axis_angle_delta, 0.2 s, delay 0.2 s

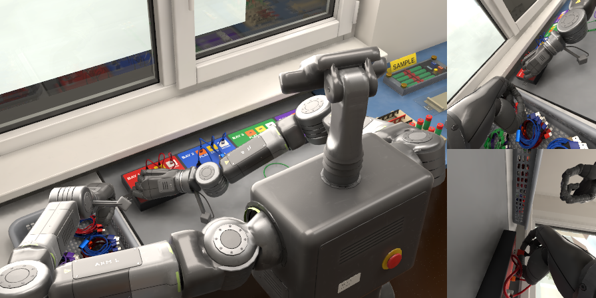R 569 158 47, 86 10 -50, -1 98 17, 3, tips 16 34 107, 18 60 110, 6 45 62, -10 43 55, -22 42 50. L 445 294 117, 4 -13 -99, -81 58 -11, 0, tips 17 -40 104, 19 -50 106, 7 -44 66, -10 -42 59, -21 -41 54. Base. Camera -482 551 1160, 64 -39 -67, -52 -85 0

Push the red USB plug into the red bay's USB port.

right position: -0.2 -0.1 -1.0; rotation: 0.99 0.16 0.00 2.1; gripper: 0.0; thumb: 0.6 2.8 -2.2; index: 0.7 -3.0 -2.5; middle: 0.0 0.0 0.0; ring: 0.0 0.0 0.0; little: 0.0 0.0 0.0
left position: 0.0 0.0 0.0; thumb: 0.1 0.2 0.1; index: 0.1 -0.2 0.1; middle: 0.0 -0.1 -0.2; ring: 0.0 -0.1 -0.3; little: 0.0 -0.1 -0.3
base: 0.0 0.0 0.0
